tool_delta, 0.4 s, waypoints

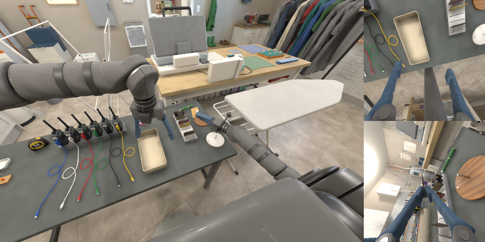R 100 519 549, -77 5 64, 30 91 30, 0. L -109 395 300, 0 100 0, 100 0 -6, 124. Camera 628, 0 72 69, 100 0 0

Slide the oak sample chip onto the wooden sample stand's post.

R505511496485527526500 L500500500
